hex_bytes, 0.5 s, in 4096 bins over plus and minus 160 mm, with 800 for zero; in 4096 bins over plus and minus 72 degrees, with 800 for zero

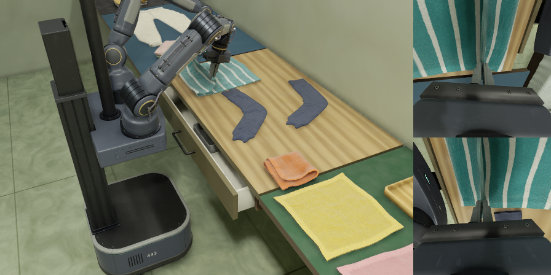R -5 825 1608, -26 96 -11, 88 28 38, 3. L -90 825 1808, -25 96 -11, -88 -27 -38, 4. Base. Camera 1032, -2 59 81, 100 4 0

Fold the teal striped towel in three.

8039C99437E8805800AD380263F94F815803802AC9800800800
